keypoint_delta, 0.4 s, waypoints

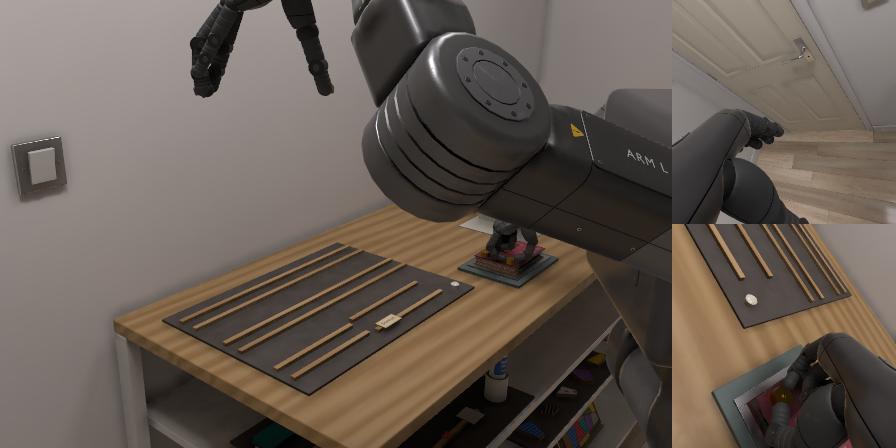R 379 610 1402, 0 100 0, -99 0 16, 6, tips 18 31 107, 18 61 108, 7 44 66, -10 41 58, -21 40 53. L -70 115 715, 0 100 0, 100 0 -9, 96, tips 15 12 123, 21 -106 124, 4 -106 125, -13 -107 122, -28 -104 102. Base. Camera 646, 0 35 94, 100 0 0

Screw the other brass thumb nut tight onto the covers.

R501501500492500495506500502t502517491i504483490m500500497r500501499l500501498 L500500500500500501500500501 B500500500
